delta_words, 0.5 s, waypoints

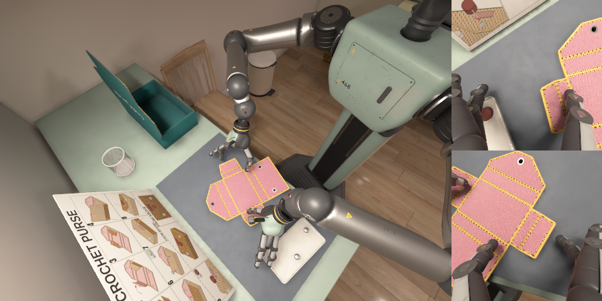R -11 755 388, -19 87 -46, -87 6 49, 100, tips 0 -59 145, 23 101 131, 0 58 147, -23 101 131. L 52 757 120, -48 86 -18, -13 13 98, 126, tips 0 76 145, 23 -102 129, 0 -74 147, -23 -102 129. Base. Camera 801, -5 86 51, 100 6 0

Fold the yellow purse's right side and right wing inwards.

R right 6 down 7 near 12 tipaway 0 open 1t500500500i500503498m500500500r500503498 L down 12 tipaway 0t500500500i500500500r500500500 B500500500
